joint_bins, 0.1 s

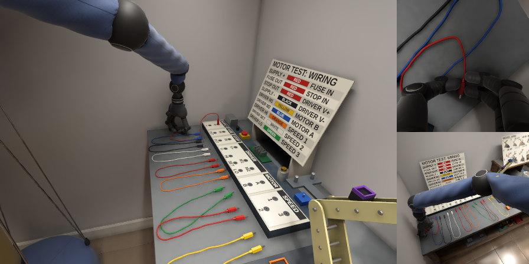R joints 70 2 -104 55 -64 -7 23, 826 126 3, -1 7 -100, -50 86 6, 6, tips 0 -16 158, 15 13 160, -15 13 161. Torso joints 933. Base. Camera 543 -840 538, 34 81 -47, 92 -39 0

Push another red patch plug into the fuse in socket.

128 128 128 128 128 128 128 10 128 127 128 128 127 128 128 130 128 128 128 128 128
